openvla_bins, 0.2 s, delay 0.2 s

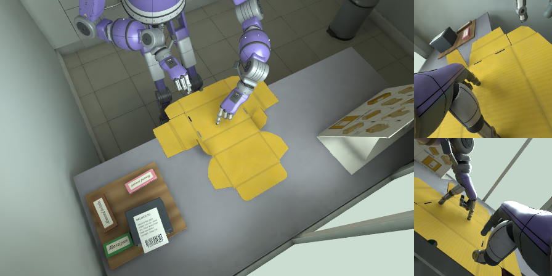R -88 -196 1039, 23 68 69, 56 49 -67, 19, tips 15 23 124, 15 71 125, 6 43 74, -10 40 66. L 84 -100 1062, -3 42 91, 70 -65 32, 72, tips 15 12 122, 15 -106 123, 6 -44 75, -10 -40 66. Base. Camera 935, 3 -42 -91

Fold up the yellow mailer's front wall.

127 132 138 123 133 133 51 128 128 128 128 128 128 128 128 128 128 128 128 128 129 132 128 128 128 190 128 127 129 128 128 128 128 128 128 128 128 128 128 128 128
